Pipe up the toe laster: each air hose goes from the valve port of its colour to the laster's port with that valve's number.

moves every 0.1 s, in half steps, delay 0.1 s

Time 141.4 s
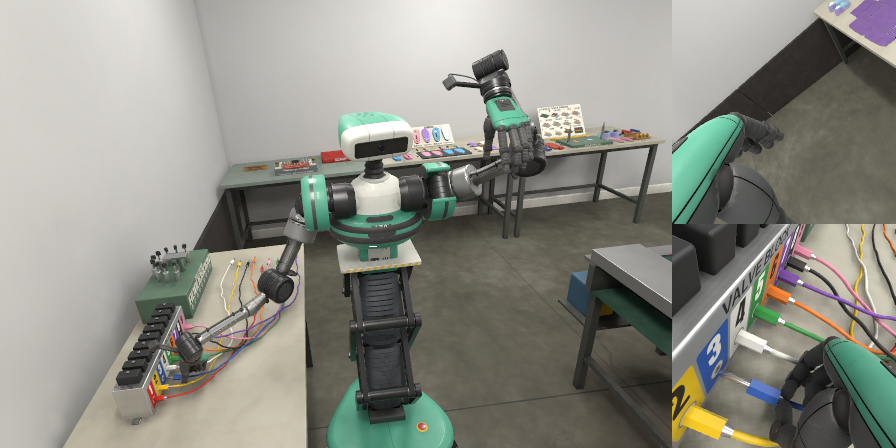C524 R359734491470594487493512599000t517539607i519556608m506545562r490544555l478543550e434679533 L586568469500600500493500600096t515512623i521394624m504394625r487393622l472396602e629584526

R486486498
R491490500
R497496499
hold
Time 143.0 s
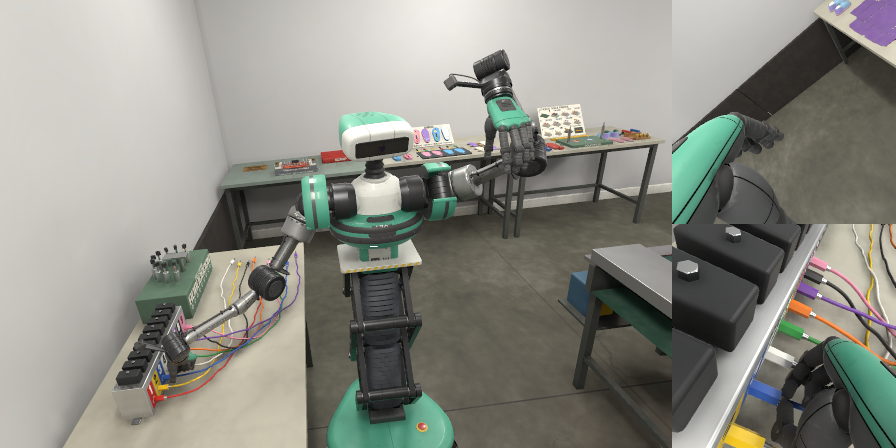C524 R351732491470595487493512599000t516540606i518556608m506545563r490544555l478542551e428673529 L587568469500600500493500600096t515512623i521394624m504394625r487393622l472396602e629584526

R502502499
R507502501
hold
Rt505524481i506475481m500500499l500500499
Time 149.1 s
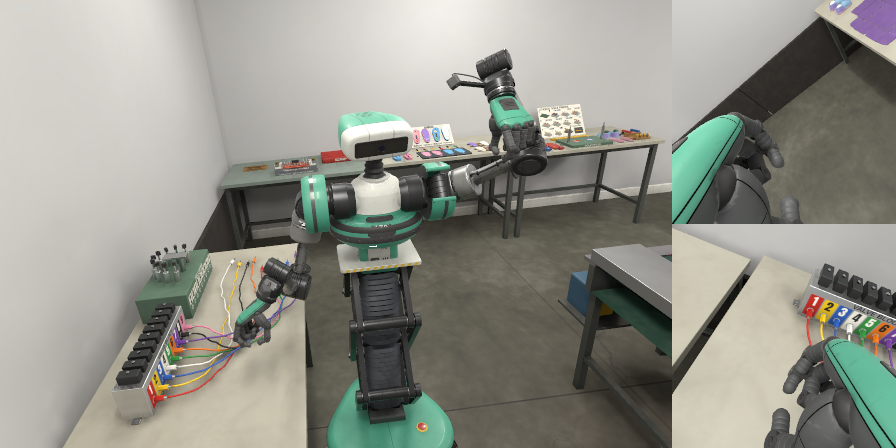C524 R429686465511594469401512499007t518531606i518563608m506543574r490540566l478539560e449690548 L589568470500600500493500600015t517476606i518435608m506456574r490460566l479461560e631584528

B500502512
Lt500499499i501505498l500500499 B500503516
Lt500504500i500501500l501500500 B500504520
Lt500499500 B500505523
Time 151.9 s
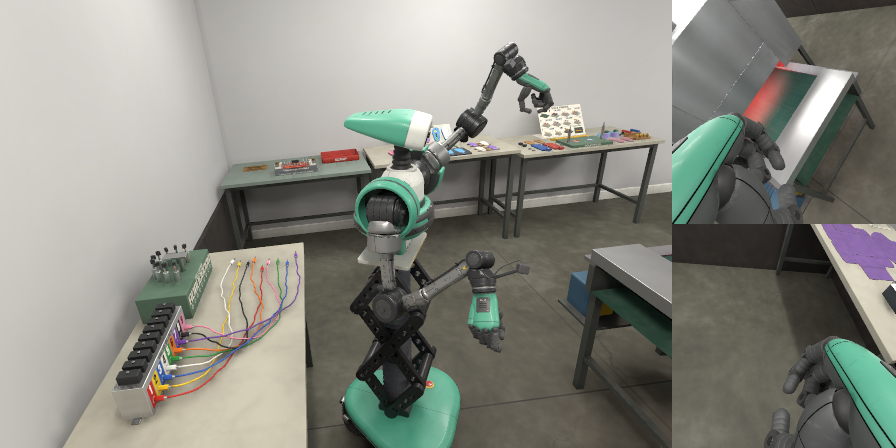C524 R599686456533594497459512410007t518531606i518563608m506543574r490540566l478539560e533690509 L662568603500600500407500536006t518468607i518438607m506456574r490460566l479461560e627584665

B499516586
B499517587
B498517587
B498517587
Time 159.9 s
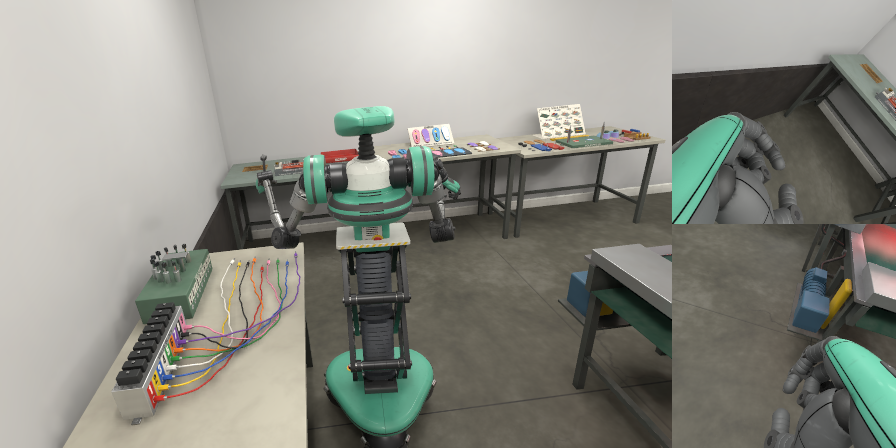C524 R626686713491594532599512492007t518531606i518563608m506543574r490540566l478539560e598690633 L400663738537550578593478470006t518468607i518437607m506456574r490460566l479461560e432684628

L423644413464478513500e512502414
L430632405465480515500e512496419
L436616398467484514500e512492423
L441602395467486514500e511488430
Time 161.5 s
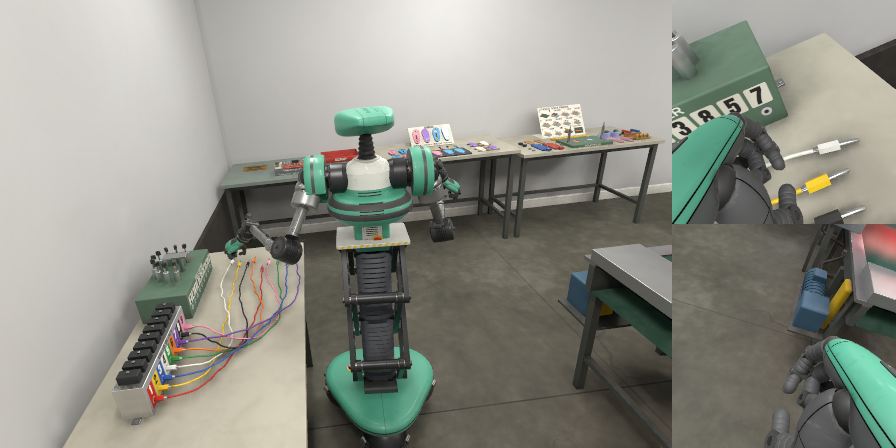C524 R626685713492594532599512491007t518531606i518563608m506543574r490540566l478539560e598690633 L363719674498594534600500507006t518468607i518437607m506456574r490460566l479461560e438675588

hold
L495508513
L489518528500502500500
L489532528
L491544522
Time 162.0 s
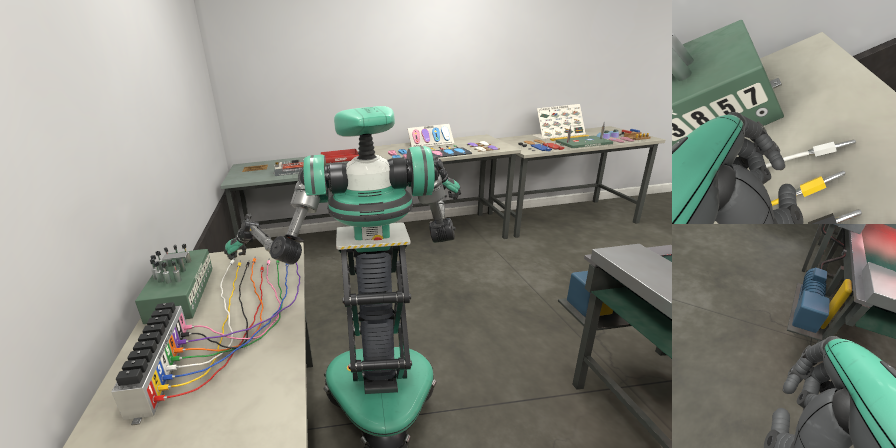C524 R626686713491594532599512491007t518531606i518563608m506543574r490540566l478539560e598690633 L362722677498594534600500506006t518468607i518437607m506456574r490460566l479461560e436677592

L495552513e500510518
L499552507e502508513
L502542504
L498530501
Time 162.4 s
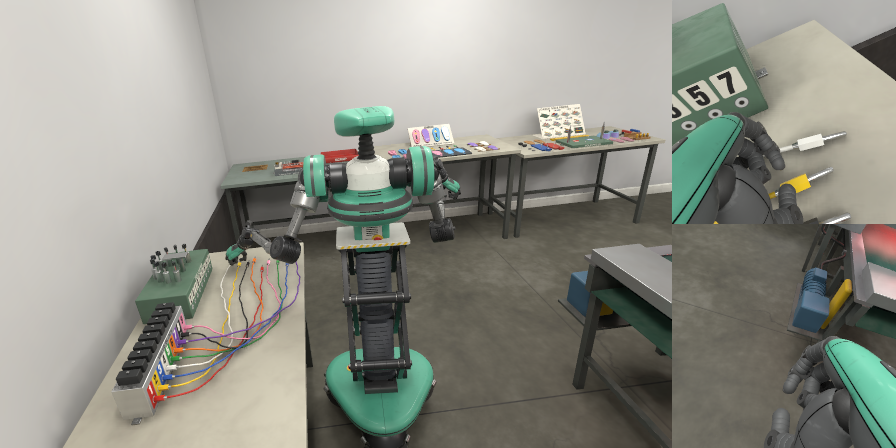C524 R626686713491594532599512491007t518531606i518563608m506543574r490540566l478539560e598690633 L361733680498594534600500506006t518468607i518437607m506456574r490460566l479461560e436679596

L490516498
L481506498
L479500499
L480500496
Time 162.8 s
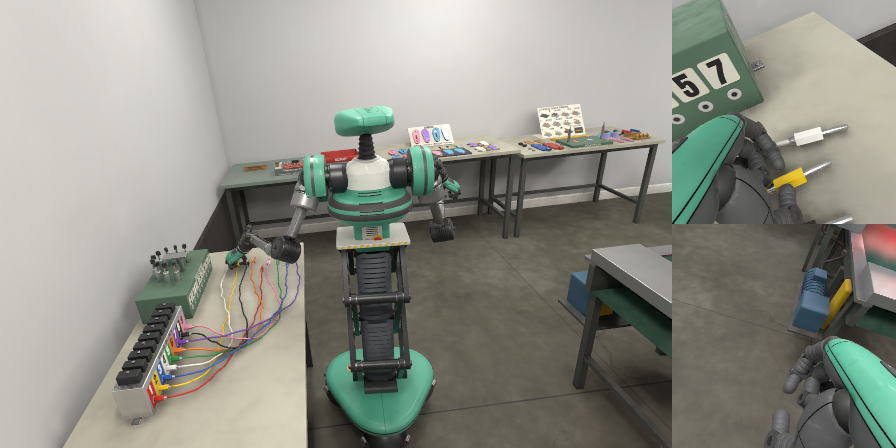C524 R626686713491594532599512491007t518531606i518563608m506543574r490540566l478539560e598690633 L358736680498594534600500506006t518468607i518437607m506456574r490460566l479461560e435679597

L491502486501496502500
L504506476501492502500
L507510477500492500500
L505514487
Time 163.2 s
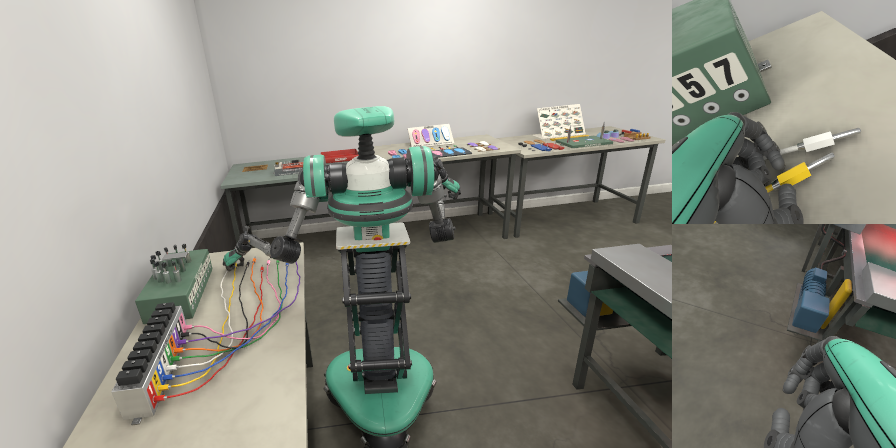C524 R626686713492594532599512491007t518531606i518563608m506543574r490540566l478539560e598690633 L357737677496594534600500510006t518468607i518437607m506456574r490460566l479461560e437680596

L502512495500498500500
hold
Li499500501
hold
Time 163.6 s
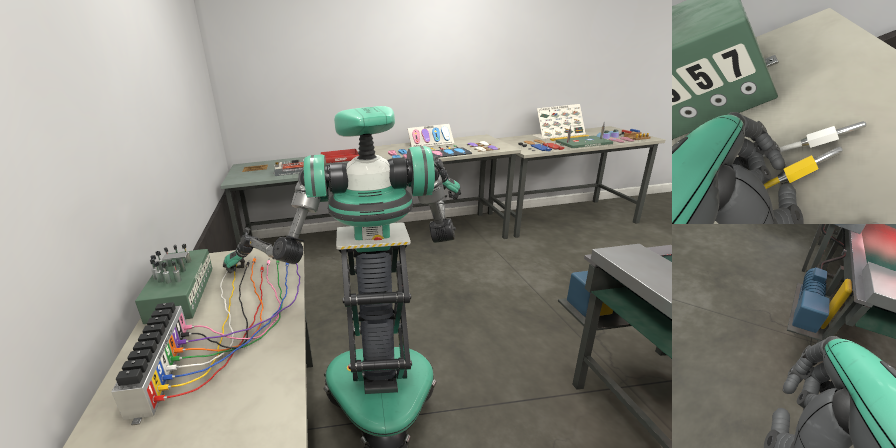C524 R626686713491594532599512491007t518531606i518563608m506543574r490540566l478539560e598690633 L357738676495594535599501511006t518468607i518437608m506456574r490460566l479461560e438680596

hold
L501506493
L500508491
L500508491
hold
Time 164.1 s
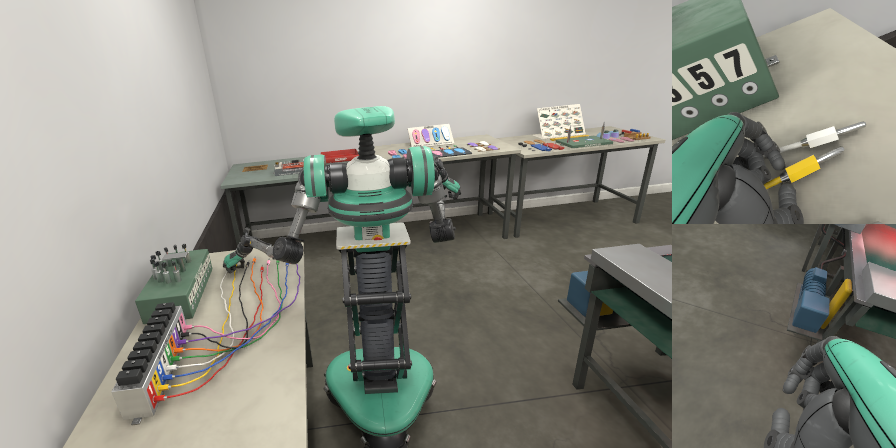C524 R626686713491594532599512491007t518531606i518563608m506543574r490540566l478539560e598690633 L357738675495594535599501511006t518468607i518438608m506456574r490460566l479461560e438680595

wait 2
Lt500495499i500505500
hold
Lt500496500
Li500501499
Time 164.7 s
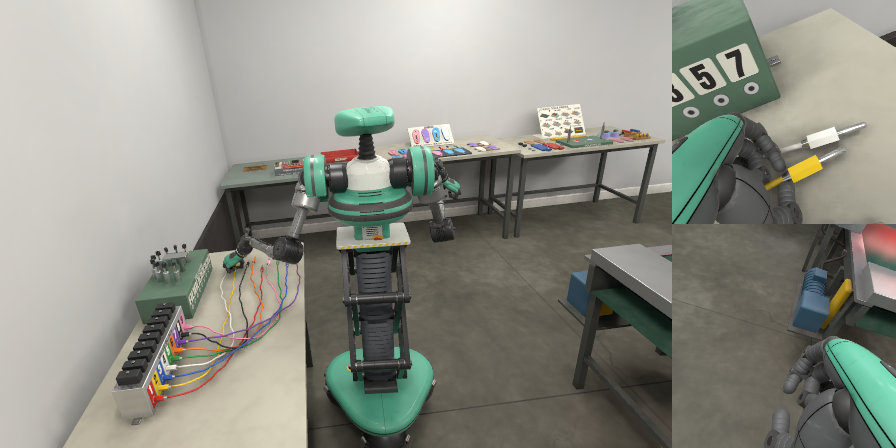C524 R626686713491594532599512492007t518531606i518563608m506543574r490540566l478539560e598690633 L356738675495594534599501511001t518464606i518440608m506456574r490460566l479461560e438680595

hold
L504508498t500499500
Lt500498500i500500501
Lt500498500
Lt500498500
Lt500498500
Lt500497500
hold
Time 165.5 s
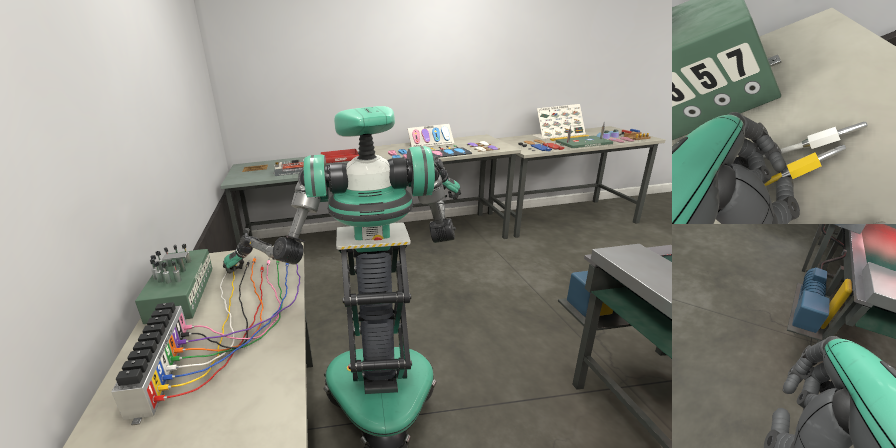C524 R626686713491594532599512491007t518531606i518563608m506543574r490540566l478539560e598690633 L357738675495594534599501511000t518460607i518439608m506456574r490460566l479461560e438680595

Lt500497497i500506497r500500499
Lt502486490i503516491m500500497r500500497l500500498
Lt504477481i505524482l501500497
Lt504475479i506525481m500500497r500500497
L504504498t504476480m500500497r500500497l501499497
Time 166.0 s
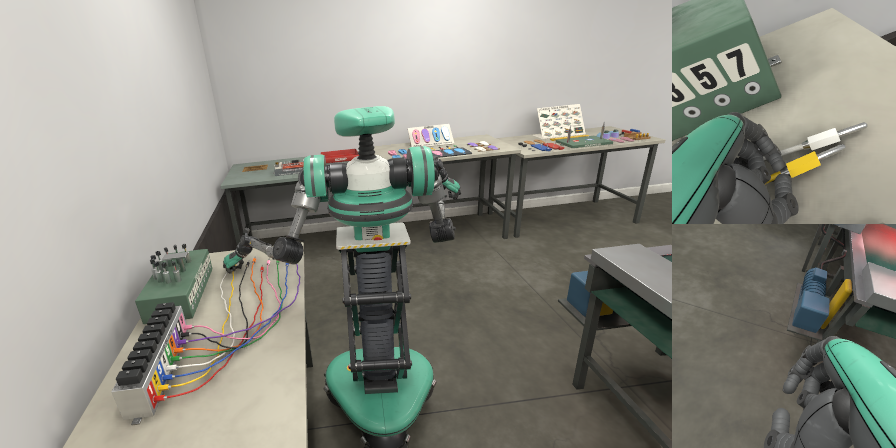C524 R626686713491594532599512492007t518531606i518563608m506543574r490540566l478539560e598690633 L356738675495594534599501511000t518458605i519441606m506456572r490460564l479461558e438680595

L504494500i506524483m500500497r500500497
L503482501t504477481m500500497r500500497l500500498
L500464500m500500497r500500497l500500498e490488489
L498454501t504476481i506525482m500500497l500500498e488486488
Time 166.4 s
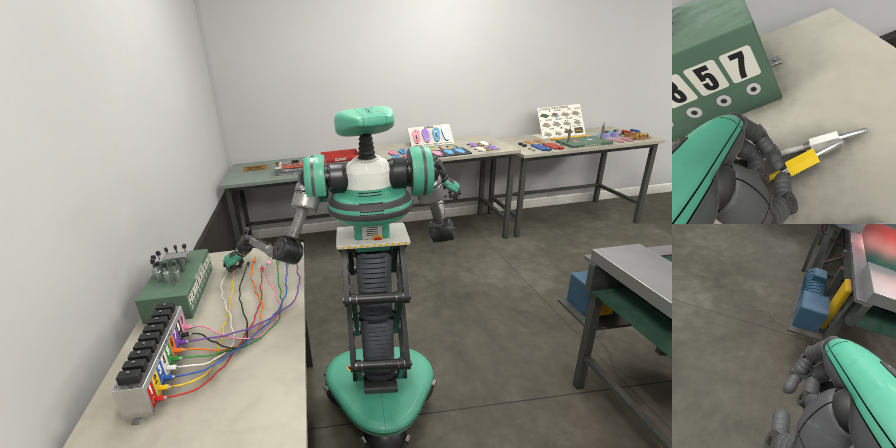C524 R626686713492594532599512491007t518531606i518563608m506543574r490540566l478539560e598690633 L357735675496594534599500511000t518458605i518441606m507456568r490460560l479460555e438679594

L498452501m500500497r500499497l500499498e489488490
L500464500
Lt504476480m500499497l500499498
Lr499499499
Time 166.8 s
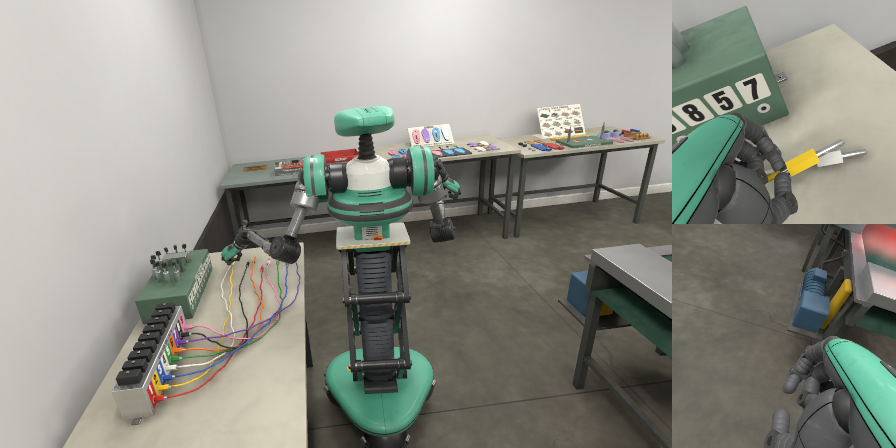C524 R626686713491594532599512491007t518531606i518563608m506543574r490540566l478539560e598690633 L357727674496594534599500511000t518457605i518441607m507456565r491459557l479459553e436677592

L498500501
hold
L500486500500494500500r500499499l500499499
L499462498500486500500
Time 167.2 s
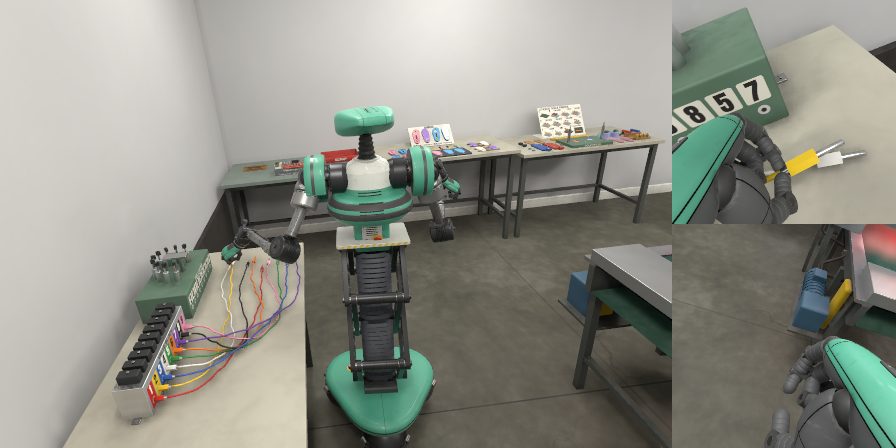C524 R626685713492594532599512491007t518531606i518563608m506543574r490540566l478539560e598690633 L357726674496594534599500512000t518457605i518441607m507455563r490458557l478459551e436677592

L499442489502476499500
L501430479501468497500
L501428469501464497500e501504506
L503436459501462497500e503502501
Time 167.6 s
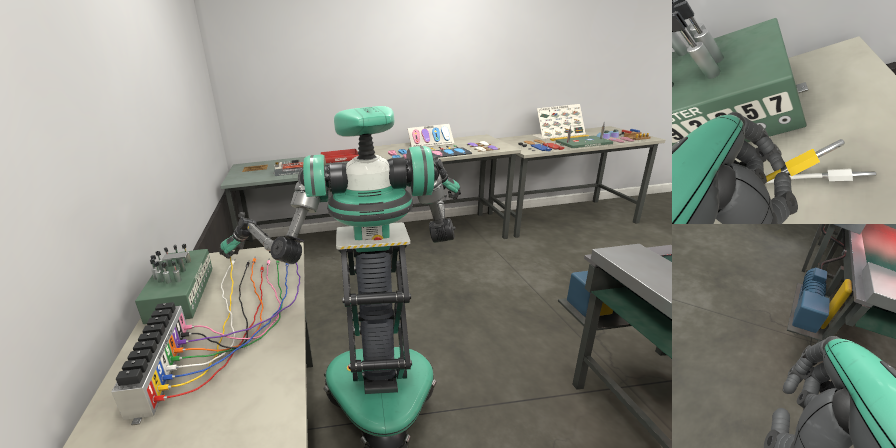C524 R626686713492594532599512491007t518531606i518563608m506543574r490540566l478539560e598690633 L357713671490594534595499531000t518457605i518441607m507455563r490457556l478458551e437678594

L504448447501462497500e510504497
L506460437501462497500e516506497
L507470430501462497500e521506492
L508478423501460497500e523504489
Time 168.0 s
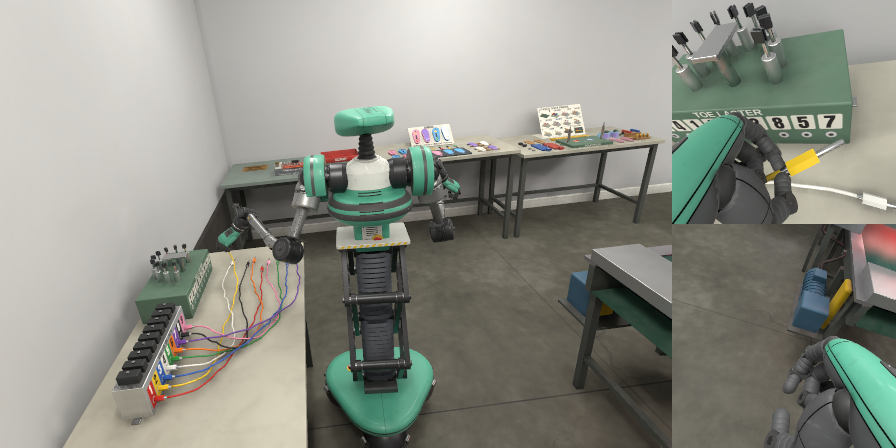C524 R626686713492594532599512491007t518531606i518563608m506543574r490540566l478539560e598690633 L357703659482593532582496557000t518457605i518441607m507455563r490457556l478458551e441680593

L508488419501460497500e529504486
L508496414501462497500e533504486
L509504412501462497500e535504485
L510512409501462497500e535504485
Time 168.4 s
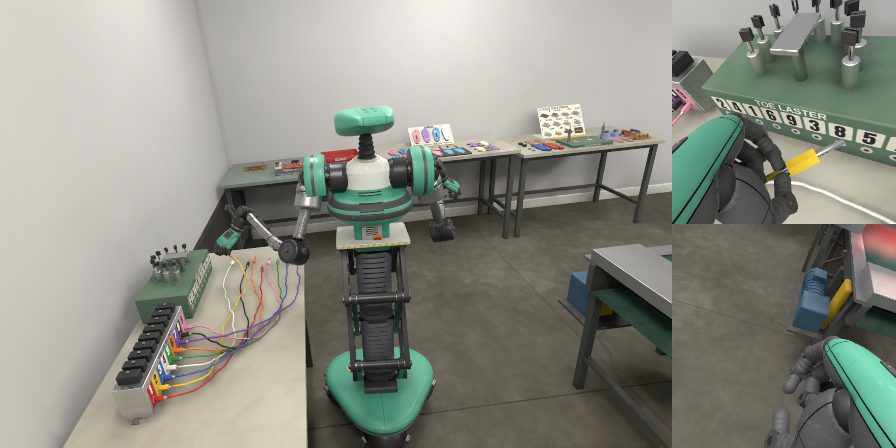C524 R626685713492594532599512491007t518531606i518563608m506543574r490540566l478539560e598690632 L359701641476593527563494578000t518457605i518441607m507455563r490457556l478458551e448680590

L508520410501462497500e535506490
L508524410502462499500e534504493
L507530412502462499500e531504494
L506536415501464497500
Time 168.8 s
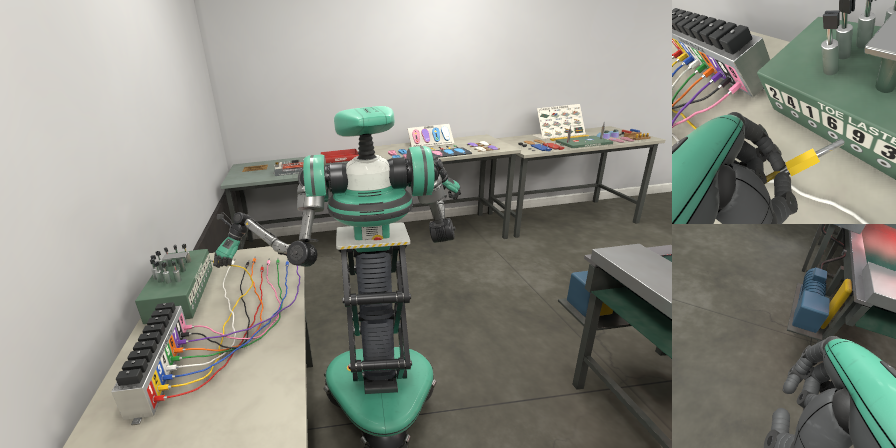C524 R626686713491594532599512491007t518531606i518563608m506543574r490540566l478539560e598690633 L361705621470593521538491592000t518457605i518441607m507455563r490457556l478458551e455681588

L504542420501464497500
L501544424501462497500
L500548431501462497500
L497552439501462497500e495506513
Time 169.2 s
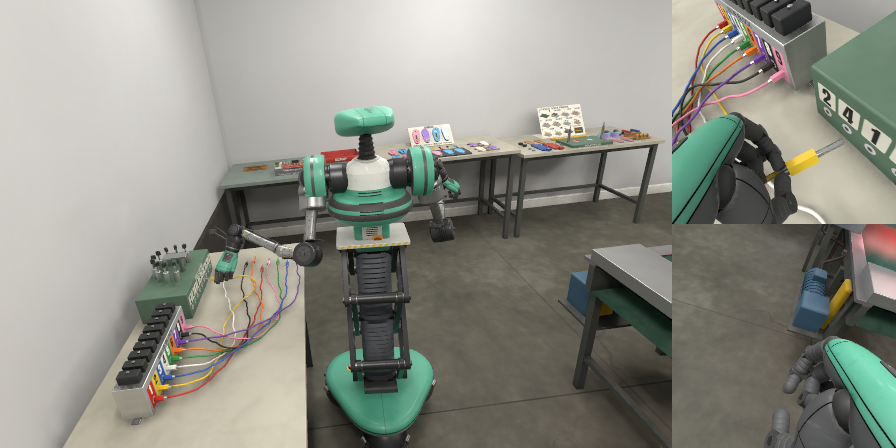C524 R626685713491594532599512492007t518531606i518563608m506543574r490540566l478539560e598690633 L361715603467593514510489599000t518457605i518441607m507455563r490457556l478458551e458683590

L494560445502470499500e494504510
L488570452500486500500e498502505
L489568463e499502503
L491550480e496500502
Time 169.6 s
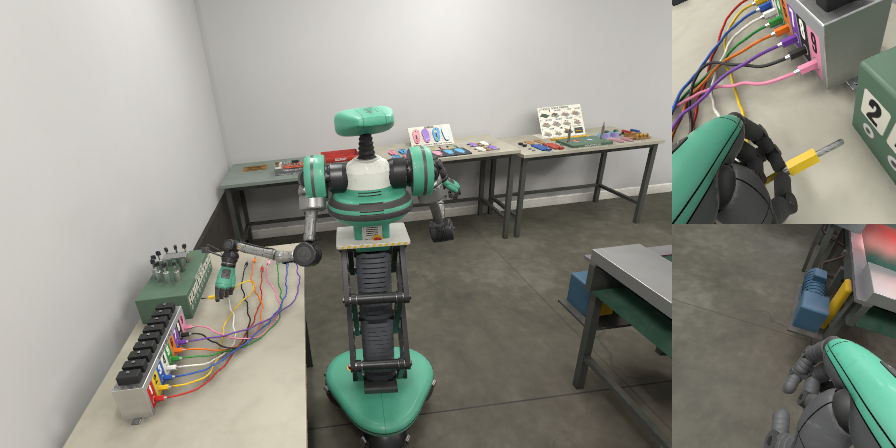C524 R626685713491594532599512491007t518531606i518563608m506543574r490540566l478539560e598690633 L359729591466594509493488599000t518457605i518441607m507455563r490457556l478458551e457684592

L493528495
hold
Lt504477482i506524483r500499500
L502500499t503481486i505521487m500499499r500499499
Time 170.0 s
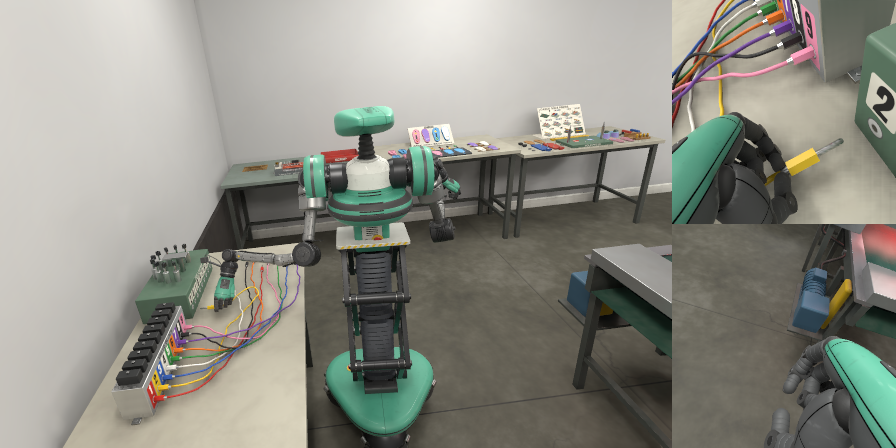C524 R626685713492594532599512491007t518531606i518563608m506543574r490540566l478539560e598690633 L358734590466594509493488599000t518457605i518441607m507455563r490457556l478458551e457684592

L502500499t503485489i504518490m500499498r500499498l500499499
Lt502488493i503514493
L498498501t502489493i503513493r500499499
L487494502m500500501r500500501l500501501
